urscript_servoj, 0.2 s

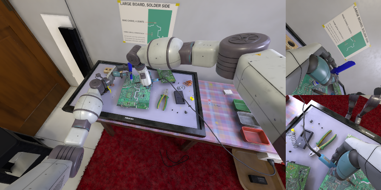R joints 115 15 -106 74 81 -85 -110, 826 -56 731, 59 -30 -75, -79 -5 -61, 13, tips 20 42 153, 30 75 154, 6 75 154. L joints 56 14 -9 69 105 -44 4, 889 100 769, 9 -100 2, -100 -9 2, 22, tips 21 -37 154, 30 -81 155, 6 -78 155. Torso joints 373. Base. Head 0 52. Camera 231 0 1316, 62 0 -78, 0 -100 0
servoj([2.0047, 0.2677, -1.8584, 1.2929, 1.4115, -1.4762, -1.9193]) # right
rq_move(228) # right
set_thumb([0.020, 0.042, 0.153]) # right
set_index([0.030, 0.075, 0.154]) # right
set_middle([0.006, 0.075, 0.154]) # right
servoj([0.9828, 0.2507, -0.1640, 1.2019, 1.8364, -0.7739, 0.0689]) # left
rq_move(208) # left
set_thumb([0.021, -0.037, 0.154]) # left
set_index([0.030, -0.081, 0.155]) # left
set_middle([0.006, -0.078, 0.155]) # left
set_torso([0.373])
set_base([0.000, 0.000, 0.0000])
set_head([-0.0012, 0.9019])

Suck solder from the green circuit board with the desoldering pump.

servoj([2.0051, 0.2676, -1.8586, 1.2940, 1.4111, -1.4764, -1.9197]) # right
rq_move(255) # right
set_thumb([0.023, 0.071, 0.142]) # right
set_index([0.029, 0.056, 0.147]) # right
set_middle([0.007, 0.064, 0.150]) # right
rq_move(240) # left
set_thumb([0.022, -0.042, 0.153]) # left
set_index([0.030, -0.078, 0.154]) # left
set_middle([0.006, -0.077, 0.154]) # left
set_base([0.000, 0.000, -0.0001])
